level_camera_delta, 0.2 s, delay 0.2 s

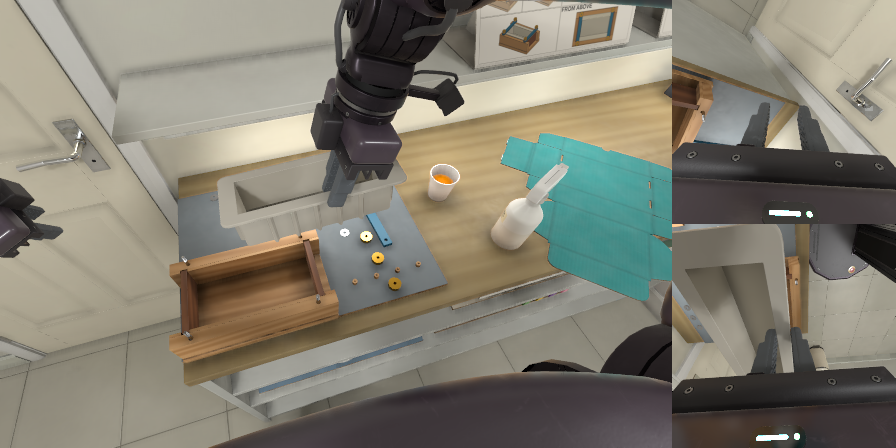R -1 313 280, -25 97 -6, 27 1 -96, 15. L -448 404 295, -14 87 48, -69 -43 58, 32. Base. Head -16 54. Camera 660, 0 81 59, 100 0 0

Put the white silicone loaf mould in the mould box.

R500499500501500501494 L500500500 B500544500
